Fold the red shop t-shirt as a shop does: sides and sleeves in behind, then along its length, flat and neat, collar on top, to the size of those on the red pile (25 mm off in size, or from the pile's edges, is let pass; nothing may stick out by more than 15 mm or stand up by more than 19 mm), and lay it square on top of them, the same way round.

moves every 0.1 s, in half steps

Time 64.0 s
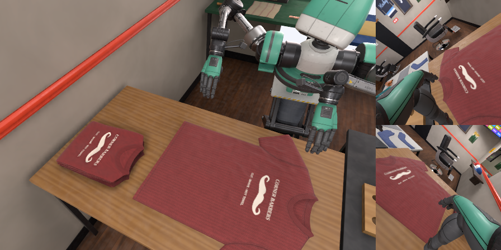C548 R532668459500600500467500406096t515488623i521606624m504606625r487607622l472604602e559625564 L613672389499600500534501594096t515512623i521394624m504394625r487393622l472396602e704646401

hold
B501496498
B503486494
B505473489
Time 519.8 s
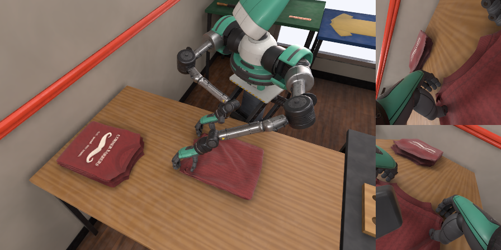C548 R521733446490597478408500540044t515518625i521576626m504577625r488577622l473579609e501668510 L497733398485593466592501461050t514485625i521421625m504421625r488420621l472418610e601653402

R499506498499498498500 L501508497498500497500t504500500
R497508499498498497500 L500510500498500494500
R497508499499500496500t498498500 L500510500498500494500
R498506501499500496500 L499508498499500496500
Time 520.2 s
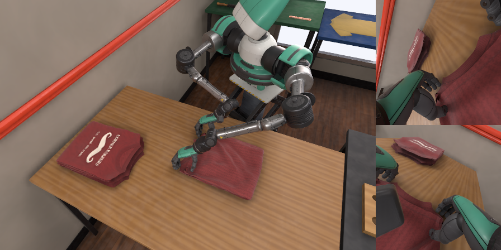C548 R521733446493597476408503539044t515518625i521576626m504577625r488577622l473579609e500668512 L497733399488593464592496461050t514485624i521421625m504421625r488420621l472418610e600653402

R500506500499500496500 L501508497499500496500
Rt499500500i500499500m500499500r500498500l500499500 L502508499499500496500t502497500i500502500r500505500l500504500
R500506500499500498500t499501500 L502508499t501490499i500505500m500502500r500506500l500506500
Rt500502500i500499500r500495500l500496500 L502508499499500498500t502481497i500510499m500505499
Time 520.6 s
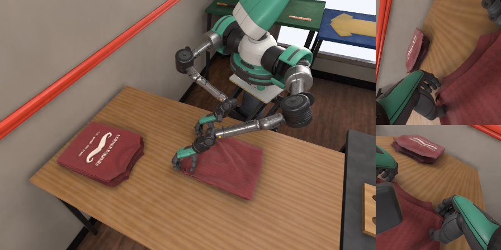C548 R521734446496597475408506539043t515518625i521576626m504576625r488576622l473578609e499668513 L497733398490593463592494461044t514482624i521423625m504422625r488425621l472423610e598652403

R499506498t500507499i500496500m500498500r500494500l500494500 Lt503471492i500516497m500508498r500503500l500503500
R499506498502500499500t501516497i500492499m500496499 Lt503471491i500516496m500509498r500504500l500504500
Rt501525493i500487497m500493498r500497500l500497500 L500508500t503484496i500509499m500507500r500506500l500506500
R496506501t502528491i500485496m500492498r500497500l500497500 Lt502497501i500503501r500506500l500506500
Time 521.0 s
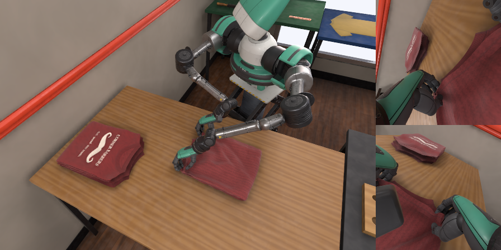C548 R521734445497597475408507539016t517536621i521565624m504570624r488570622l472572609e499669513 L497734398491592463592493461011t515460619i521436624m504432624r488431621l472429610e598652403

R497506502500500500500t501518495i500490498m500493499r500496500l500496500 L498506501499500498500t501503503i500502501r500506500l500506500
R498506501t500505499r500495500l500495500 L499508498t501504502i500501500r500503500l500503500
Rt499496503i500499501m500497501r499495500l500495500 L501510497501500497500t501508502i500498500m500500501r500499500l500499500
R502506499t499494503i500500501r499495500l500495500 Lt501511503i500497501r500497500l500497500
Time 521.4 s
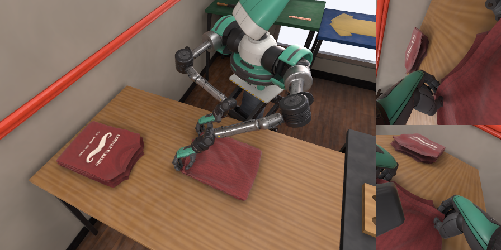C548 R521734446496597475408506539003t517544620i521559623m504564624r488564621l472566609e498669513 L496734399491592462592492461015t514464621i521435624m504432625r488433621l472432610e598652403

R502508499499500498500t499493503i500501501r500496500l500496500 L503508498t501512503i500496501m500499501r500497500l500497500
Rt499494503i500502501l500498500 L503508498499500498500t501506502i500497501r500502500l501502500
Rt499492503i500503501m500501501r500501500l500501500 Lt502499501i501500500m500501500r500505500l501505500
R502506499499500498500t498491503i500503501m500501501l500503500 Lt503491498i500504499m500503499
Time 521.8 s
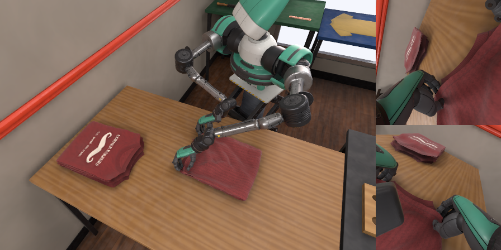C548 R521734446497597475408507539009t517539622i521562625m504563624r488562621l472564609e498669513 L497734399492592462592492461020t513468623i521434625m504432625r488435621l473434610e597652403

Rt498490502r500503501 L502510496501500497500t504484495i500508498m500505498r500503500
R501506497501500497500t499494502m500502501r500499501l500499500 Lt505476490i499513496m500507497
R501508497t499500501i500498500m500501501r500496501l500496500 L500510500t504478491i500512496m500506498r500501500l500501500
R501508497499500498500t500508498i500494498m500499500 Lt505479491i500513496m500506499r500502500l500502500
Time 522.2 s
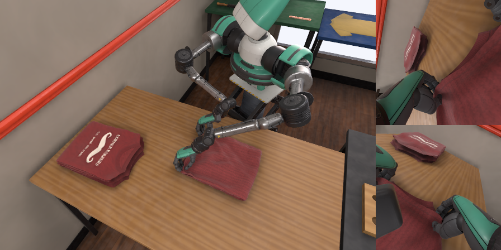C548 R521734446498597475408508539011t516537623i521562625m504563625r488561622l472563609e498669514 L497734398493592462592491461004t513457620i521439624m504437623r488437621l473436610e597652403

R502508499t501516494i499490497m500496499
R500508500499500498500t502522491i499488496m500494498r500498500l500498500 L500508500501500497500t505479490i499514495m500507498r500503500l500502500
R500506500t501516493 Lt505479490i499515495m500508498r500503500l500503500
Rt503520490i500487495m500494498r500499500l501498500 Lt505477489i499516494
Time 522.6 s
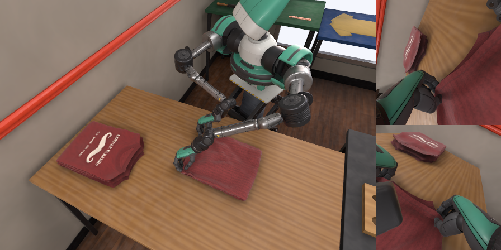C548 R521734446498597475408509539000t516546620i520558624m504559623r488558621l472560609e498669514 L497734398493592462591490461003t513457620i521440624m504439624r488441621l473439610e597652403

R502506499499502498500r500498500l501498500 L500508500499500498500i499516494m501508497r500502500
R502506499498502497500t503521489i499484494m501494498 Lt506476488i499517494m501509497r500502500l500502499
R499506498l500498500
R499506498t503522488i499483493r499499501 L500510500501500497500t506476487i499518493r500502500l500502500
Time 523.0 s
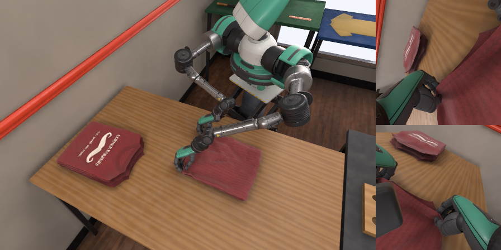C548 R521734446499597474408510539000t516547620i520559625m504557623r488556621l473558609e497669515 L497734398494592461591490461002t513457621i521440625m504439625r488443621l473441609e597652403

R499506498499500498500i499482493m500494498r499499501l500498500 Lt506475487i499518493m500510496
L502510499
Rt503523488m500493498 Ll500501500
R502508499t504523487i501481492r500500501 Lt506474487i499519493r500501500
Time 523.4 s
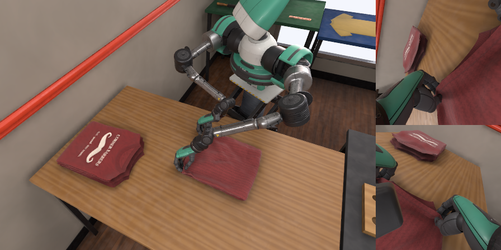C548 R521734446500596474408510539000t515547621i519559625m504557624r487554621l473556609e497669515 L497734399494592461591489461002t513457621i521440625m504439625r488444621l473442609e596652403

Rm501493497r500499500l500499500 L502508499
Rt504524487i499480492 Lm501510496l500501500
Lt507473486m501511496r500501500
Li501520492l500501500
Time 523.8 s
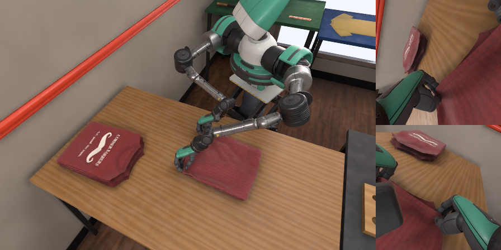C548 R521734446500596474408510539000t515549620i521558625m504557624r487553621l473556609e497669515 L497734399494592461591489461002t513456621i519440625m504440625r488445621l472443609e596652403

Rm500492497r500499501l500499500 Lr500501500l500501500
Rt504522487 L501510497r500501500
Rm501492497 Lm500512495
Ri500480492 Lr500501500
hold
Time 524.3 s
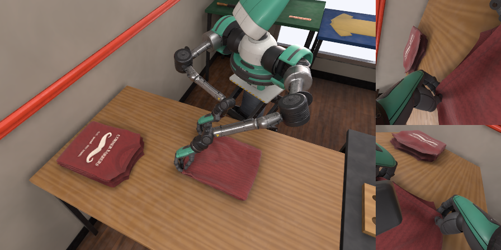C548 R521734446500596474408510539000t516549620i521558625m504557624r488552621l472555609e497669515 L496733398494592461591489461001t514456622i523441625m504440626r488446622l472444609e596652403

Rt504523487 Lt505473486l500501500
Li497520492
R501506497l500499500 Lt506472485
R501502497500500500500 L502508499
R501498497501500502500m500491497 L503502498503500501500r500501500
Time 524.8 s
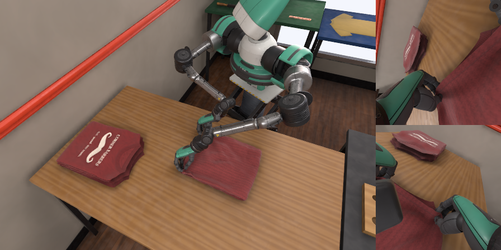C548 R521734446500597474408510539000t517550620i524557625m504557624r487552622l472554609e497669515 L497733398494592461591489461000t514456622i523441626m504440626r488447622l472445609e596652403

R501490497502500506500 L503496498503500505500
R502484499503500508500r500499500 L503488498504500507500i496521491m501512495
R503478498503500508500t502515492i496484494m501494497 L504482499504500507500
R503476498504500507500t501508497i496489496m501496498 L504478499504500507500t505476488i498519492m501510496
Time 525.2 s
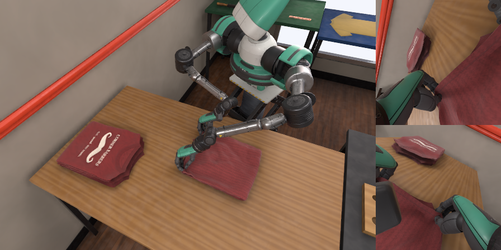C548 R521731445495597476408505539000t516551620i523557626m503555625r487552622l472554609e498668513 L497731398490593464592495461000t512455621i518440626m504442625r488448622l472445609e600652402

R503476498504502507500t500505499i497490497m501497499r500499500l500499500 L502476499504500507500t505483493i502516494m501507497l500501500
R503476501502502506500t501505498 L502474499504500507500t504490497i502512496m501505498
R504474499502500506500t501506498i498489496 L502474499503500508500i501512496
R504472499502500506500m501496498r500499500l500499500 L503474498502500506500
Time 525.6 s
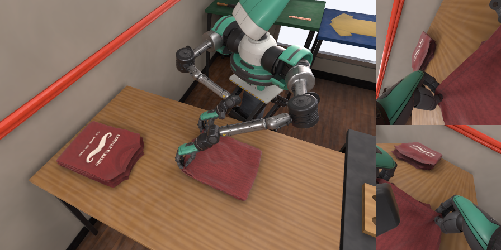C548 R522725445490597478408500539000t515550621i523558626m503556625r487551622l472553609e500665511 L497725398485593466592500461000t514456622i521440626m504441626r488448622l472446609e604651401

R505472497503500505500 L504474499502500506500t503489496
R503472498502500503500i498488496 L506474498
R506474498501500504500e504476492 L505474497502500503500r500501500
R506474498m501495498e506470491 L505474497502500503500m500506498e513488498
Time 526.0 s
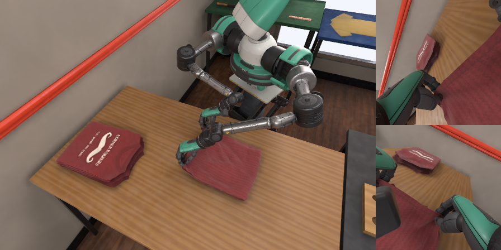C548 R523720445487597479408496539000t515550621i522558626m503556625r487550622l472552609e501662509 L498720398482593467592504461000t514456623i522440626m504442626r488448622l472446609e607650400

R506474498501500504500e508474490 L506474498
R506476498t502507497r500499500 L506476498499500503500
R506478498 L506478498499500503500
R505480497 L505480497
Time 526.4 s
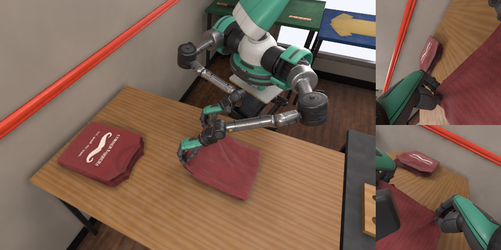C548 R524715444486597479408495539000t515550621i522558626m504556626r487549622l472552609e502658508 L500715397480592467592505461000t514456623i522441626m504442626r488449622l472446609e610648400

R503482498498500501500 L505482497
R503484498 L504486499
R504488499 L503490501498500501500
hold
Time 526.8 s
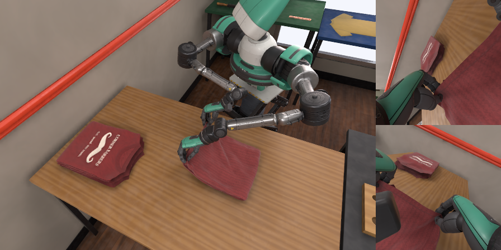C548 R525712444485597479408495540000t515550621i522558626m504556626r487549622l472552609e503657507 L500712397480592467592506461000t514456623i522441626m504442626r488449622l472446609e612647400

L500498500
hold
hold
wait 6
R500504500 L500504500
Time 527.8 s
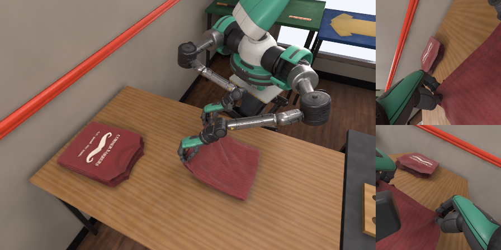C548 R525712444485597479408495540000t515550621i522558626m504556626r487549622l472552609e503657507 L500712397480592467592506461000t514456623i522441626m504442626r488449622l472446609e612647400

R500510500503498501500 L498510501501500497500
R500514500503498498500 L497514502
R500516500503500498500 L495516503501500497500
R500516500503500498500 L495520503501500497500
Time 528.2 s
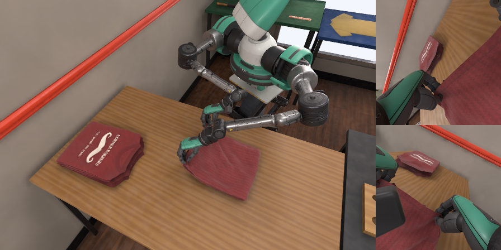C548 R525715444486597480408495539000t515550621i522558626m504556626r487549622l472552609e503658507 L500715397481593467592504461000t514456623i522441626m504442626r488449622l472446609e610648400

R502518499502500496500 L495520503499500496500
R500520500502500496500e499522503 L495522503
R501522502501500494500e498528504 L495522503499500498500
R501522502501500494500e498524504 L496524505499500498500
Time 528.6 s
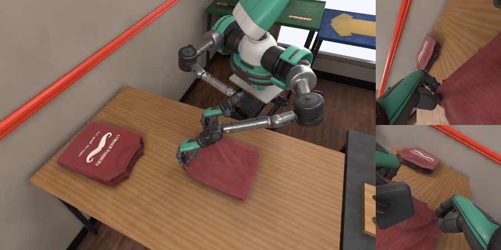C548 R525719444489598482408497539000t515550621i522558626m504556626r487549622l472552609e503662507 L499720398484593467592502461000t514456623i522441626m504442626r488449622l472446609e607649401

R501522502499500496500e498516504 L496524505
R500522500499500496500e498506504 L495522503
R500522500498500494500e496500505 L497522502
R500520500497500492500e494502506 L497522502
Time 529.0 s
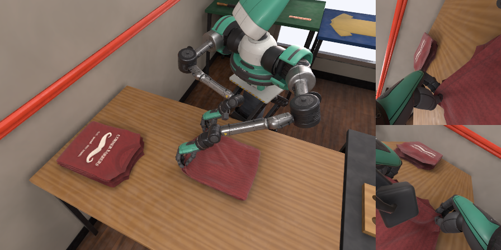C548 R525724444493598482408501539000t515550621i522558626m504556626r487549622l472552609e502664508 L498725398484593466592501461000t514456623i522441626m504442626r488449622l472446609e605651401

R500518500496500493500 L497522502
R501518502496500493500 L497520502
R501516502496500493500 L498518501
R500514500498500494500 L498516501
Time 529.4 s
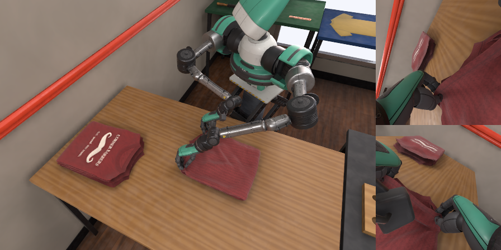C548 R525728444498598479408506539000t515550621i522558626m504556626r487549622l472552609e501666510 L497729398484593466592501461000t514456623i522441626m504442626r488449622l472446609e603653401

R502512499498500494500 L498514501
hold
R500502500
hold
L503500501
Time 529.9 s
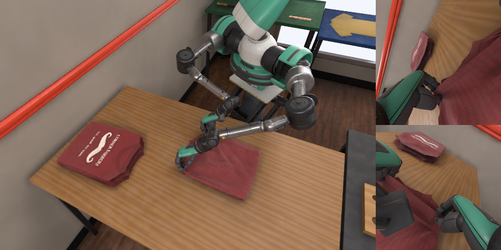C548 R525729444500598478408509539000t515550621i522558627m504556626r487549622l472552609e500667511 L497731399484593466592501461000t514456623i522441626m504442626r488449622l472446609e602653401

hold
hold
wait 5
R498500501 L500500500502500503500
R497502502 L502498499506500508500e512502497
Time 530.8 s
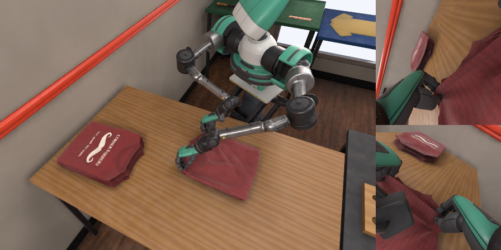C548 R525729444500598478408509539000t515550621i522558627m504556626r487549622l472552609e500667511 L497731399483593467592502461000t514456623i522441626m504442626r488449622l472446609e603654401

R497502502 L502500499506500513500e517502496
R495502503 L502498499508500516500
R495502503 L503498501509500518500
R493504504 L504498499509500518500
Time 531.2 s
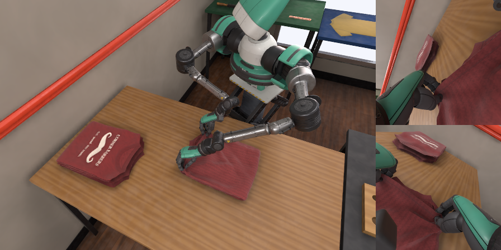C548 R524730444500598478408509539000t515550621i522558627m504556626r487549622l472552609e500667512 L497731399473592472591514461000t514456623i522441626m504442626r488449622l472446609e607655400

R493502504 L503498498508500519500
R493502504 L503500501509502521500
R493502504 L501500502510502519500e527536497
R493504504 L501500502510500519500
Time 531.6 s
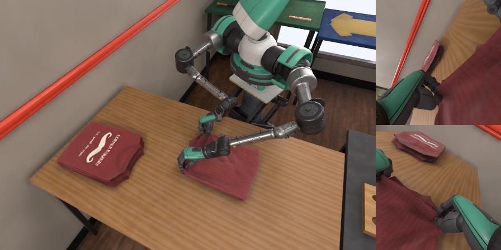C548 R523731445500598478408509539000t515550621i522558627m504556626r487549622l472552609e499668513 L497730399461589478588529462000t514456623i522441626m504442626r488449622l472446609e613660399

R493502504 L501500502509500518500
R495502503 L503498501508500516500
R495502503 L503500501507500514500t503487495i499513496m500506497
R495502503t501507497 L502498499506500513500t503488495i499512496
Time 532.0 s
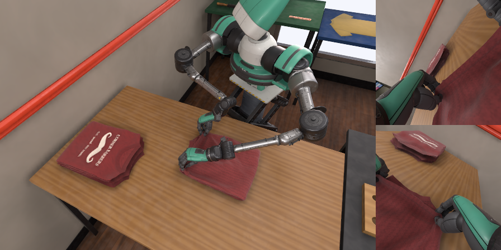C548 R521731446500598478408509539000t515550621i522558627m504556626r487549622l472552609e498668514 L497730399451585483584541464000t514456623i522441626m504442626r488449622l472446609e619671400

R492500503t501501499i498491496m501497498r500503500l500502500 L502500499503500508500t503487494i498513495l500501500
R491500504t500493502i498495498m500499499r500505500l500505500 Lt503488496i498512496
R489496505498500501500t500482503i499504499m500506499r500509499l500512500
R487492506t500486503i499499499m500501499r500506500l500506500
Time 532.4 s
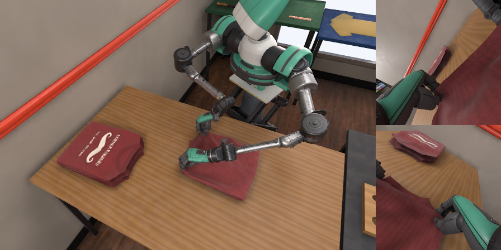C548 R520731447500597478408509539000t515543623i521558626m504557625r487554621l472558609e497668515 L497730398448584484582544465000t513456623i521441626m504443626r488449622l472447609e621675401

R489486505503500498500t500484502i500506499m501507500r500509500l500507500 Lt504488495r500501500
R492482503507502496500t500494501i500503500m500503501r500505500l500503500
R492480498508502494500t500492500i500508500m500507500r500509500l500508500
R489482495510500493500t500490500i500511500m500510500r500510500l501510500
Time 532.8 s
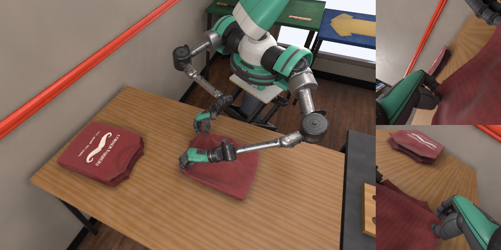C548 R518728447502598481409510540019t515529624i521563625m504563625r487564621l472565610e496666516 L497730398448584484582544465000t513456623i521441626m504443626r488449621l472447609e621675401

R491488489513500491500t500488500i500513500m500513500r500511500l500511500
R490496488513502491500r500509500l500509500e510492486
R493506490508502494500
R497512495
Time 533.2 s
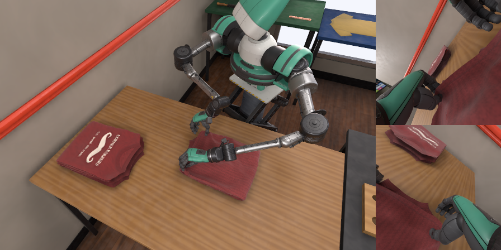C548 R516727445508599489410512542043t515518624i521576625m504576625r487576621l472578610e498665514 L497730398448584484582544465000t513456623i521441626m504443626r488450621l472447609e621674401

R500518500
R500520500
R500520500
R500516500
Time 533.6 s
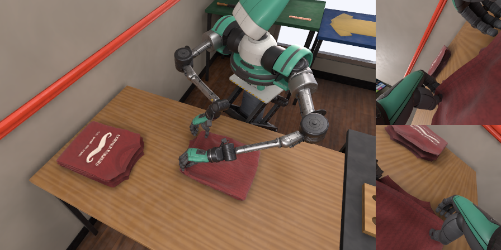C548 R516731445508599489410512542043t515518624i521576625m504576625r487576621l472578610e498667513 L497730398448584484582544465000t513456623i521441626m504443626r488450621l472447609e621675401

hold
hold
hold
R500500500
R500504500
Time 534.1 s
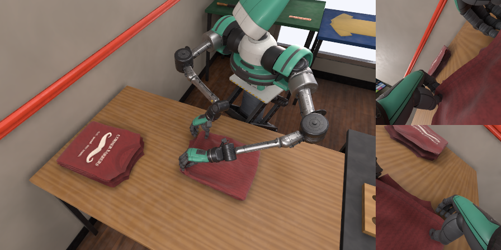C548 R516732445508599489410512542043t515518624i521576625m504576625r487576621l472578610e498668513 L497730398448584484582544465000t513456623i521441626m504443626r488450621l472447609e621675401

R500506500
R500506500
R500506500
R501508502
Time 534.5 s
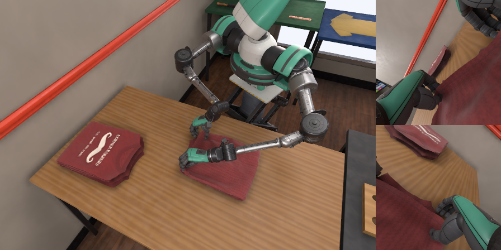C548 R516733445508599489410512542044t515518624i521576625m504576625r487576621l472578610e498668513 L497730398448584484582544465000t513456623i521441626m504443626r488450621l472447609e621675401

R501508502
hold
R500504500t500499500
hold
hold
R500506500
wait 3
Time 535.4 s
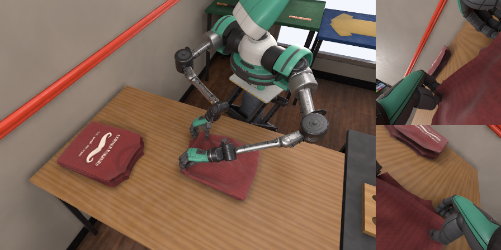C548 R516734445508599489410512542044t515517624i521576625m504576625r487576621l472578610e498669513 L497730399448584484582544465000t513456623i521441626m504443626r488450621l472447609e621675401

hold
Rr500498500l500499500
R502506499500500500500t500506500i500497500m500499500r500495500l500495500
R503506498t501512498i500494499m500497499
R504506499499500498500t502521496i500490499m500494499
R502506499t503528492i499486497m500492498r500497500l500497500
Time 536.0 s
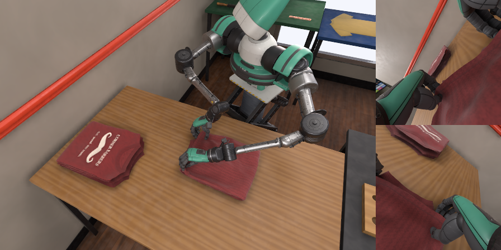C548 R517734445509599488410513541032t515525623i521570624m504573624r487572621l472573610e498669513 L497730398448584484582544465000t513456623i521441626m504443626r488450621l472447609e621675401

R500506500t502524493m500493499r500496500l500496500
R500506500502500499500t501515496m500494499r500495500l500495500
R502506499501500497500t500503500i500497500m500496500r500495500l500495500
Rt499499502i500498501r500495500l501496500
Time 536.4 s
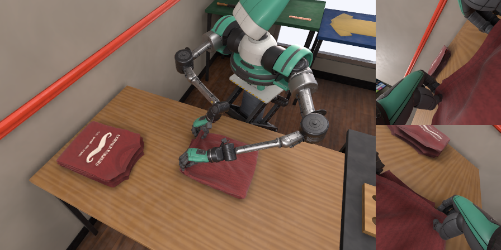C548 R517734444511599488410515541009t517541620i520563623m504566624r487566621l472568610e498669513 L497730398448584484582544465000t513456623i521441626m504443626r488450621l472447609e621675401

R503506501499500498500t499496502i501499501m500499501l501496500
R504506499t499495502r500497500
R506508498501500497500t499495502m500498500r500497500l500497500
R506506498501500497500m500498500
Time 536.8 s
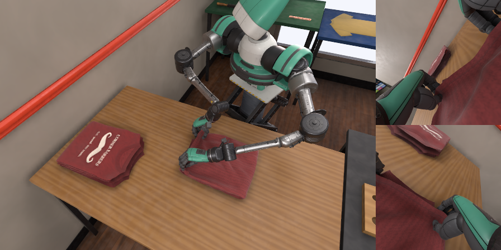C548 R517734444512599487410516542011t517538621i521563624m504566625r487562622l473564610e498669514 L497730399448584484582544465000t513456623i521441626m504443626r488450621l472447609e621675401

R506506498t499497501
R506508498499500498500t499500501i500497500m500498500
R506508498t500506499i499494499m500496499r500499500
R506506498499500496500t500511497i499492498m500495499l500499500
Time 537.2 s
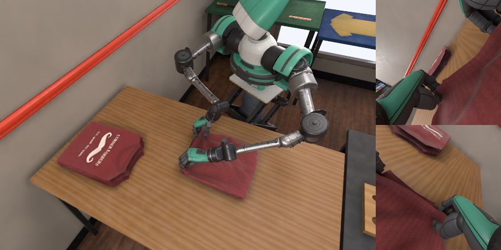C548 R518734444512598486411517542009t517539621i521562625m504564625r487561622l473563610e498670514 L497730399448584484582544465000t513456623i521441626m504443626r488450621l472447609e621675401

R507508496t501514494i500490496m500493498r500498500l500498500
R505508497t501515494i500489496m500493498r500498500
R506506498499500498500r500498500l500498500
Rt501517492i499488496m500494498
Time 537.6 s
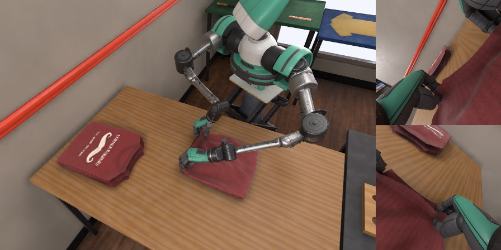C548 R519734443514598486411519541003t517543621i521560624m504561624r487559622l472560610e498670514 L497730399448584484582544465000t513456623i521441626m504443626r488450621l472447609e621675401

R504508499501500497500t502521490i499485495m501493498r500498500l500498500
R506508498501500497500t502522489i500484494m501492497
R508508497499500496500t503523488i500483494r500498500
Rt502524488i499482494m500492497r500498500l500499500
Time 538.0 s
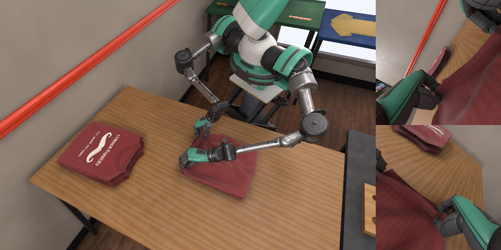C548 R520734443516598485411520542001t517544621i521560624m505559624r487557622l472559610e498670514 L497730399448584484582544465000t513456623i521441626m504443626r488450621l472447609e621675401

R506506498i498482493m500491497r500498500l500499500
R506508498501498497500t502524487i499481493r500498500l500498500
R506508498t503525487m500491497r500498500
R504506499499500498500i500480492l500498500
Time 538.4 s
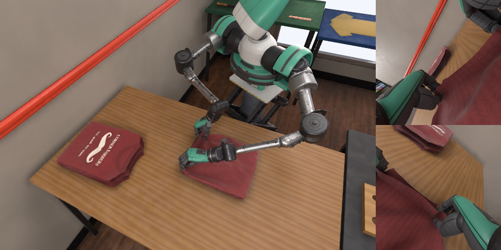C548 R520734443517597485411522541000t517543621i521560625m504558624r487555622l472557610e498670514 L497730399448584484582544465000t513456623i521441626m504443626r488450621l472447609e621675401

Rt503526486m500491496r500498500
Ri500480492m500490496
Rl500499500
R503508501r500498499
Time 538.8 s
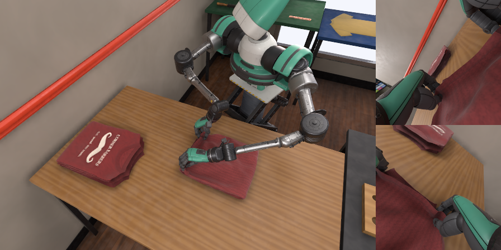C548 R520734443517597484411522541000t518543622i523559625m503557625r487554622l472555610e498670514 L497730399448584484582544465000t513456623i521441626m504443626r488450621l472447609e621675401

Rt502527486i497480492
hold
Rl500499500
Rt502528485i497479491m501490496
R502506499
R502500499503500501500 L499494498
